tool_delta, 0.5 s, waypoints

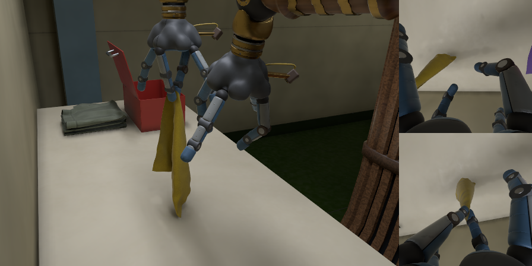R -58 234 848, 1 100 -3, -55 -2 -84, 0, tips 0 -2 180, 116 0 177, 0 12 184, -116 0 177. L 60 274 666, -15 97 17, 81 22 -54, 64, tips 0 42 178, 146 0 158, 0 -42 179, -142 0 161. Base. Camera 575, 1 38 93, 100 -2 0

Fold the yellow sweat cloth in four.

R497504476501497505500t500523484i500500500m500457472r500500500 L500515498517501465497t500499500i500500500m500501500r497500497
